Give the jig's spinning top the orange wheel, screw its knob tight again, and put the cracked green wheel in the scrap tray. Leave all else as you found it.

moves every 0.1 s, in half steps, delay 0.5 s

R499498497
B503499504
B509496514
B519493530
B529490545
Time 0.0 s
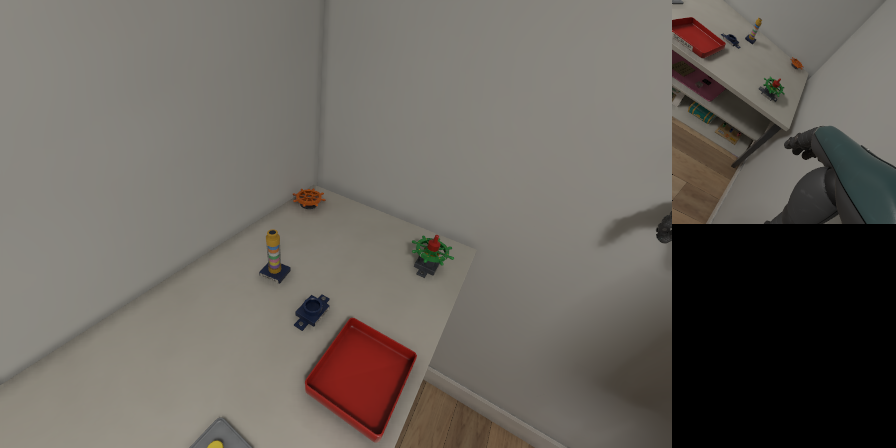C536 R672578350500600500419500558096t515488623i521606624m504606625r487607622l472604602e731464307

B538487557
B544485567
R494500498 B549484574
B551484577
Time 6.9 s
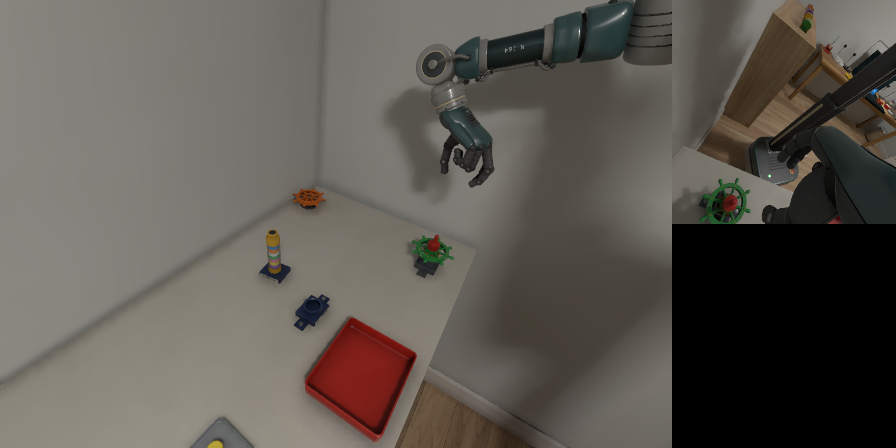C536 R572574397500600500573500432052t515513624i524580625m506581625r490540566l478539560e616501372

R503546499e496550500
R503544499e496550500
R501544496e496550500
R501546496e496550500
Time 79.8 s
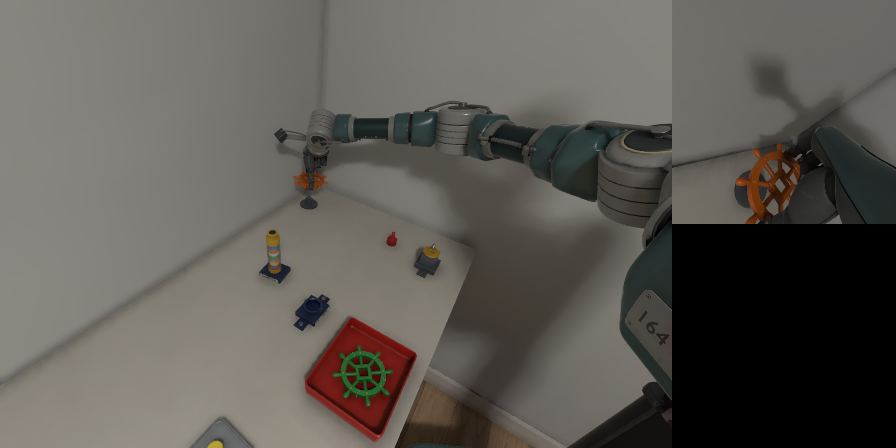C536 R488614462500600500484500599055t515499625i515594627m506545563r489542556l478542551e570551407

B480556500
B482548500
B486537500
B491523500
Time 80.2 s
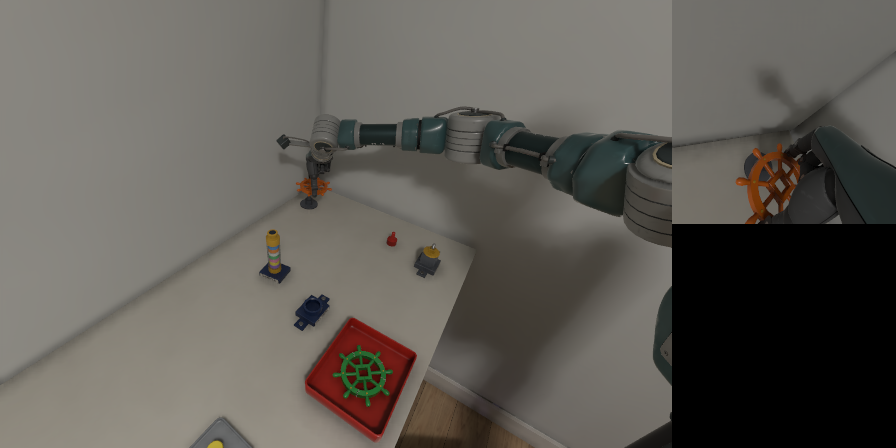C536 R492614446500600500484500599055t515499625i515594627m506545563r489542556l478542551e576551389

hold
hold
R502500501
hold
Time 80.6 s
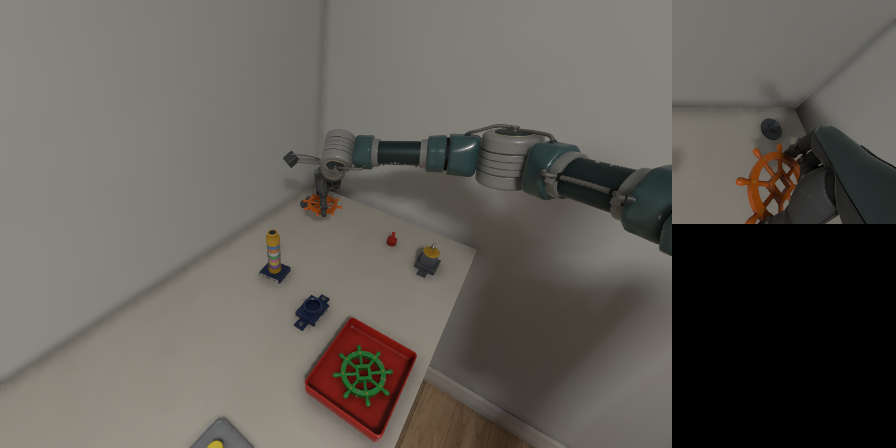C536 R500614421500600500484500599055t515499625i515594627m506545563r489542556l478542551e581551368

hold
hold
hold
hold
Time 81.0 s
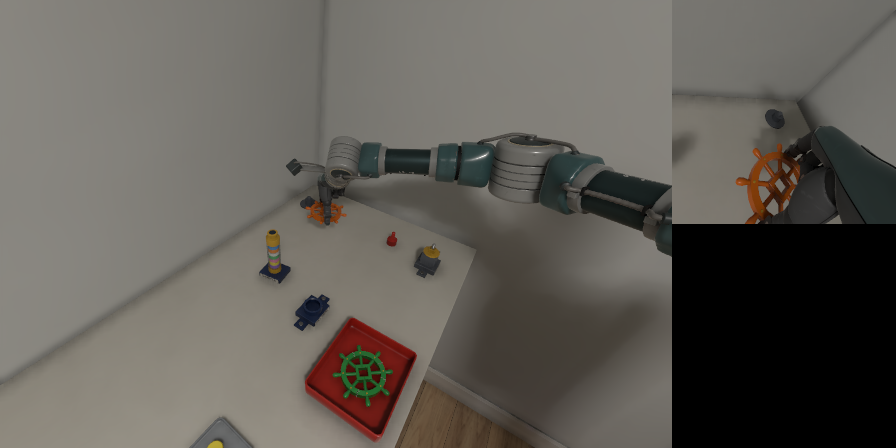C536 R500615420500600500485500599055t515499625i515594627m506545563r489542556l478542551e582551365

hold
hold
R506496496
R515496493
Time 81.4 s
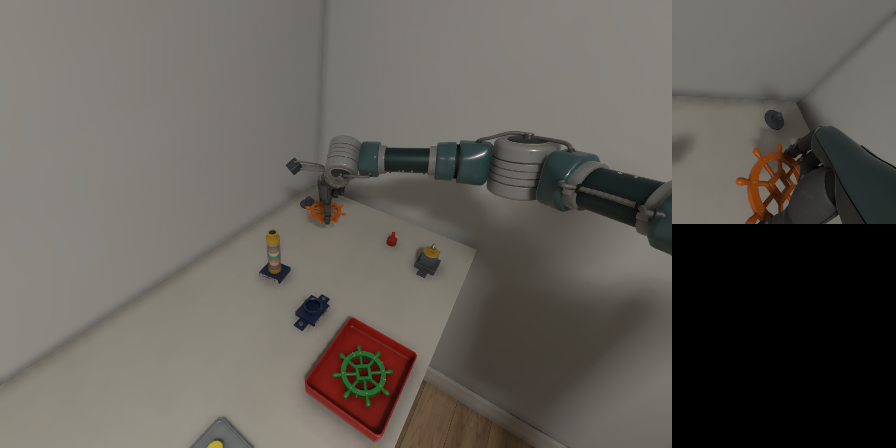C536 R501614420500600500484500599055t515499625i515594627m506545563r489542556l478542551e582551366

R532496489
R551496483
R570496477500502500500
R588496471500508500500
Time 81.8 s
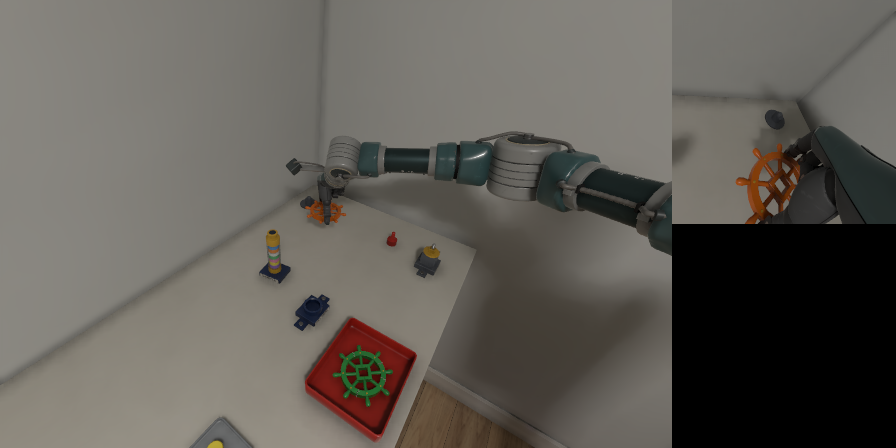C536 R501614420500600500484500599055t515499625i515594627m506545563r489542556l478542551e583551366

R601498465500514500500
R608498462498518499500
R612498463498520499500
R614498464498522499500
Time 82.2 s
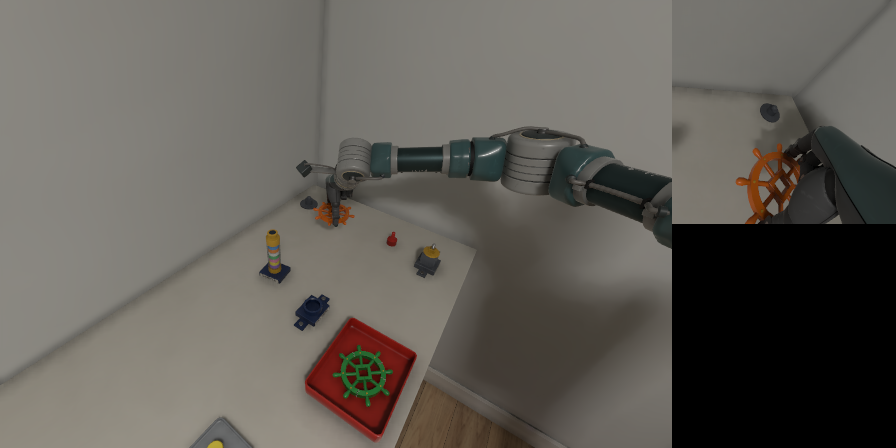C536 R510614417500600500485500599055t515499625i515594627m506545563r489542556l478542551e593547369

R614498464500522500500
R610498462498522499500
R608500463498522499500
R597500468498518499500e552456485
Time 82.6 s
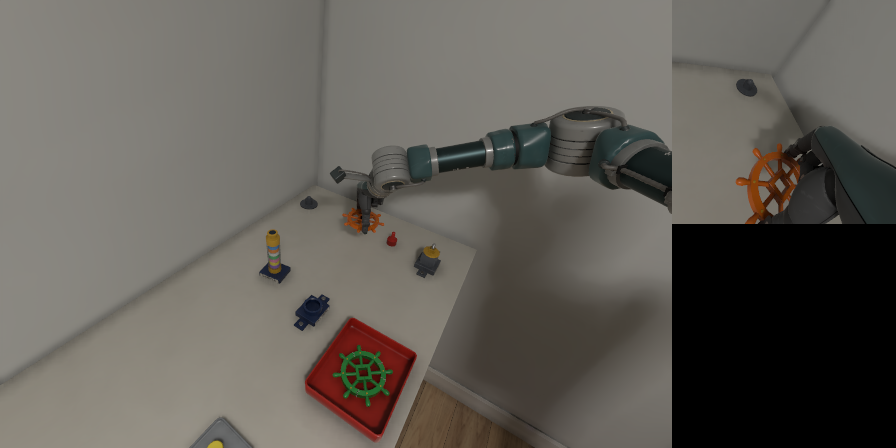C536 R531614410500600501496499600055t515499625i515594627m506545563r489542556l478542551e610537371

R585500472500514500500
R569500477500510500500
R557506479
R540512485
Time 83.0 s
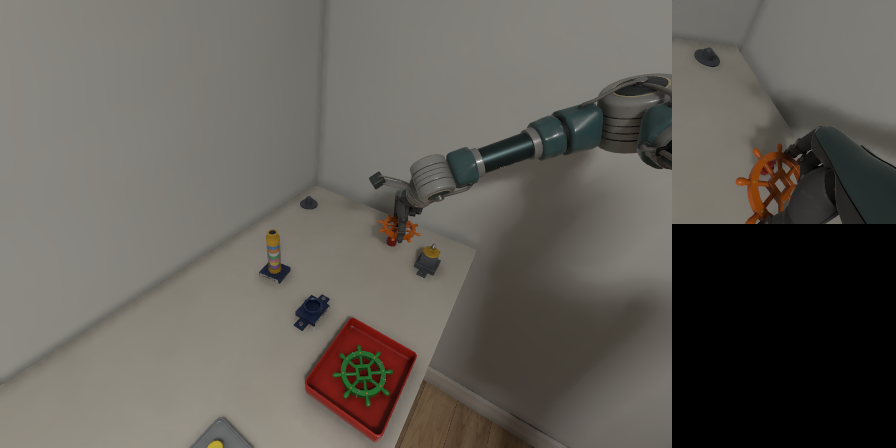C536 R553614403500600500512500599055t515499625i515594627m506545563r489542556l478542551e623525369

R525514490
R510510495
hold
hold
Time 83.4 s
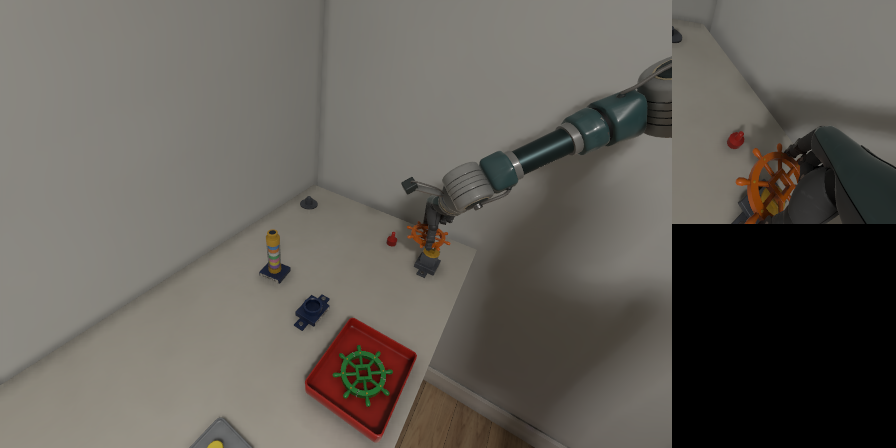C536 R568614398499600501519500598055t515499625i515594627m506545563r489542556l478542551e632517366

R501498498
hold
hold
R500500500
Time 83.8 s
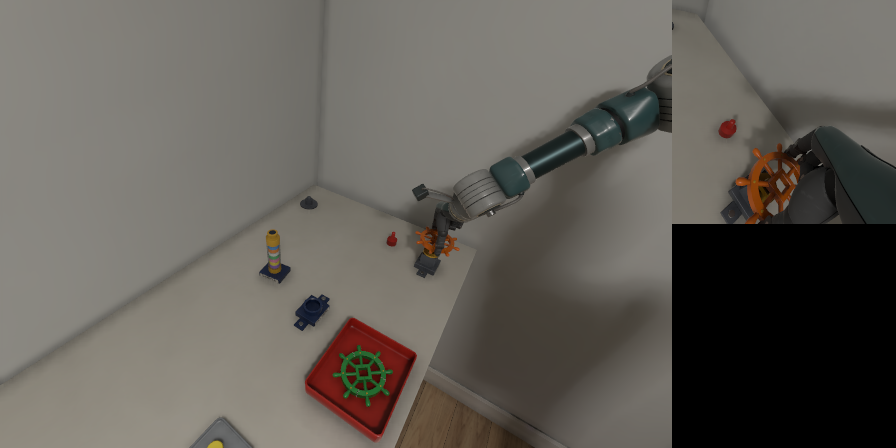C536 R572616397500600500519500598055t515499625i515594627m506545563r489542556l478542551e632516366

R497500501500502500500
hold
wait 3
R501500498
R501504498
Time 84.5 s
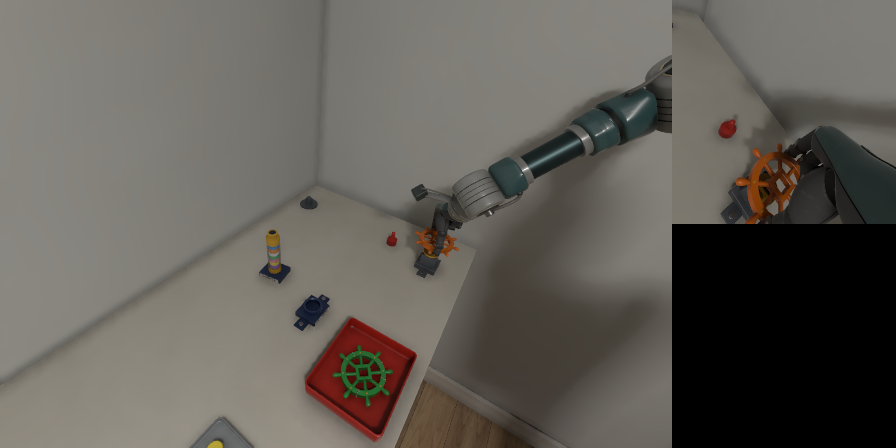C536 R571617397500600500520500598055t515499625i515594627m506545563r489542556l478542551e632517366

R500506500500502500500
R500506500
R501506498
R501508498
R501510498
R501510498
R501510498
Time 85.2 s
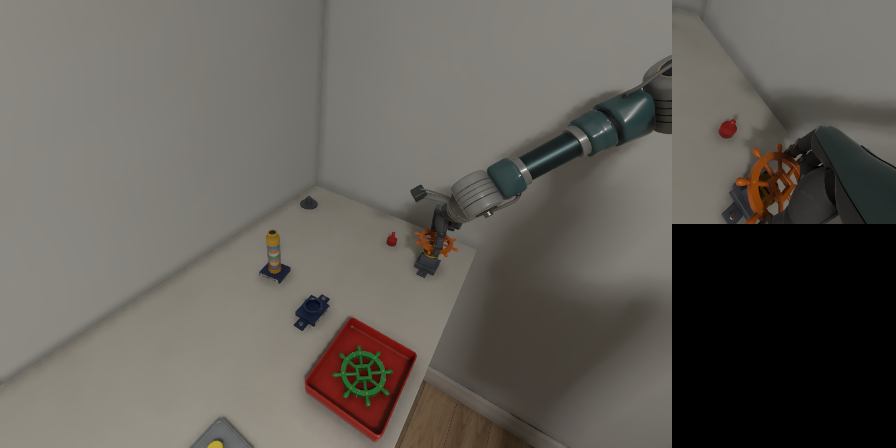C536 R571618398500600500521500598055t515499625i515594627m506545563r489542556l478542551e631517367

R501508498
R501510498t499511501i501490502
R501510498
R501510498
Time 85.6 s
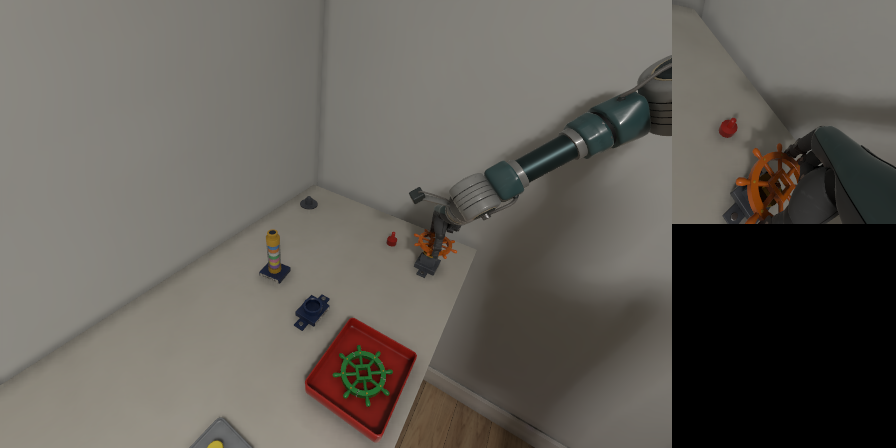C536 R571620398500600500521500598055t515499625i515594627m506545563r489542556l478542551e630518367

R501510496
R501510496
R501510498
R501510498
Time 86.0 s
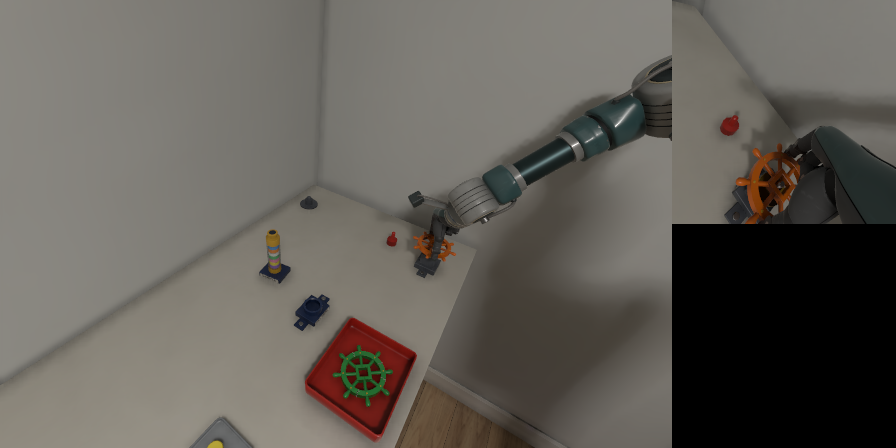C536 R571622398500600500521500598055t515499625i516594627m506545563r489542556l478542551e629519368

R501508498t501511501i499490501
R501498498
hold
hold
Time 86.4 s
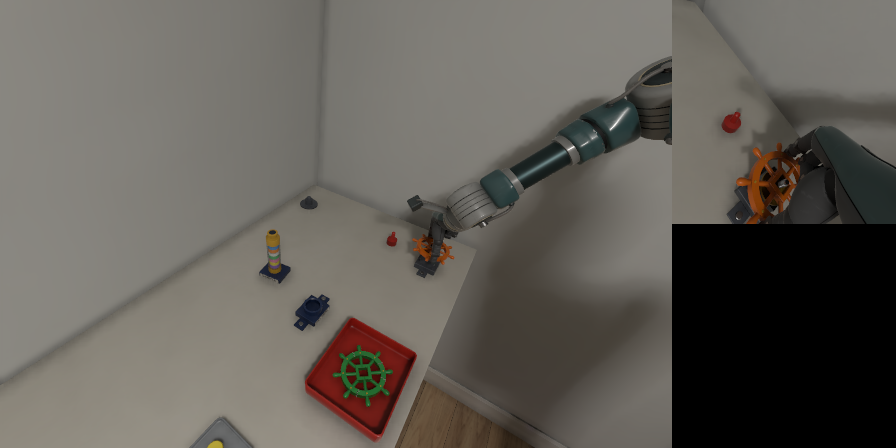C536 R571624398500600500521500598055t514499625i516594627m506545563r489542556l478542551e628520368

Rt501512500i500490501
hold
hold
Rt500511501
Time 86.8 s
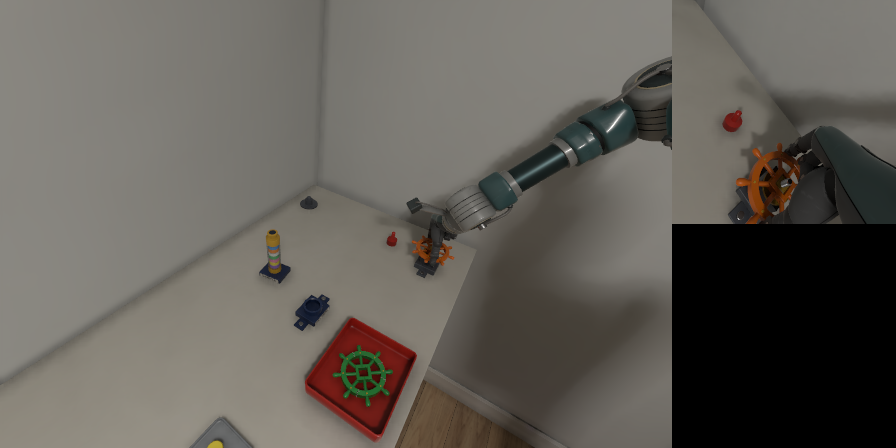C536 R571625398500600500521500598055t515500625i515593627m506545563r489542556l478542551e628521368

Rt500505501i500496501
Rt500499500i500501500
R501496496t500499500
R501486496t500498500i500501500
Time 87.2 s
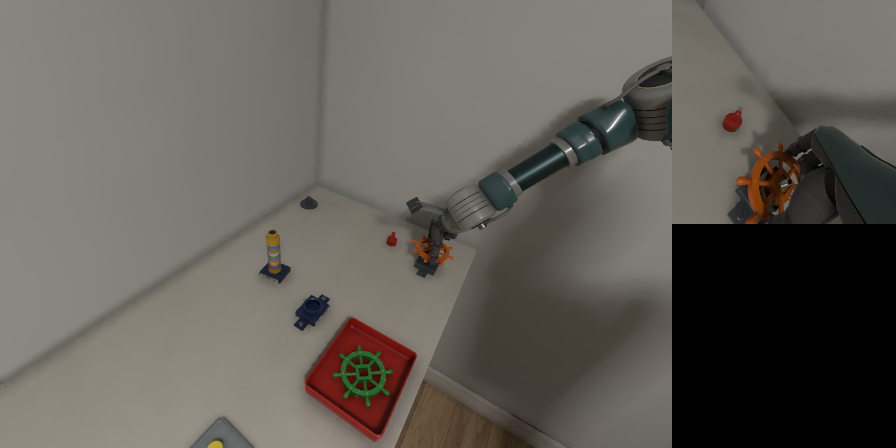C536 R571625398500600500521500598054t515500625i515593627m506545563r489542556l478542551e628521368

R501474498t500500501i500499500
R501458498t500499500i500501500
R501450498t500492498i500507498m500499504r500500503l500499501
R501452498t500491498i500509498m500498507r500499504l501498505
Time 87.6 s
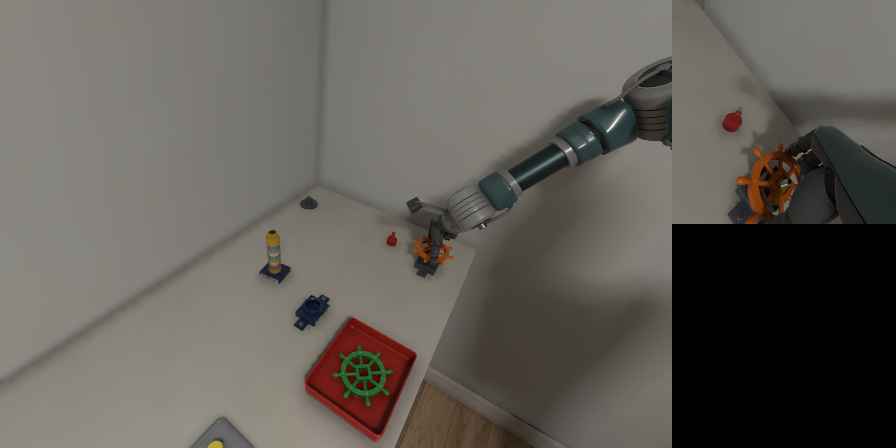C536 R571625398500600500521500598057t515499625i515595627m506545563r489542556l478542551e628520368

R501462498i500507498m500498507r501497504l500499504
R501478498m500500506r500499505l500499503
R501492498t500499500m500500504l500500502
Ri500501500m500500503r500500504
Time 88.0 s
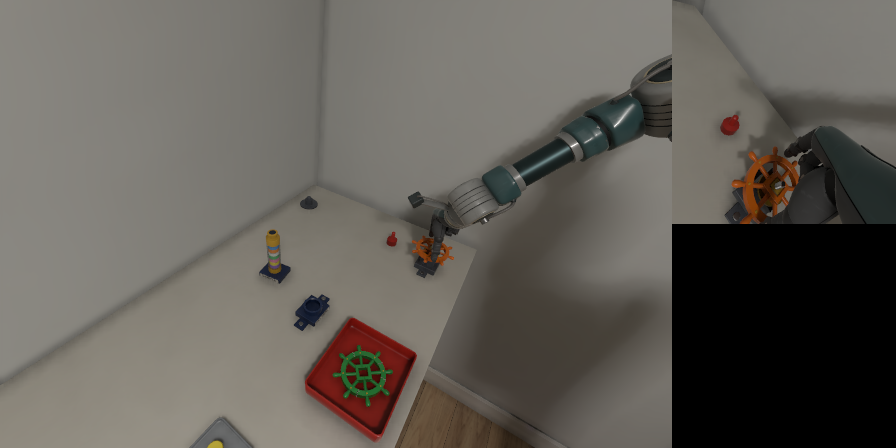C536 R571619398500600500521500598059t515497625i515596627m506545563r489542556l478542551e631517367

Rm500500502r500500502l501500502
Ri500501500
Ri501502500m500500505r500500501
Ri504502500m499505523l500499501
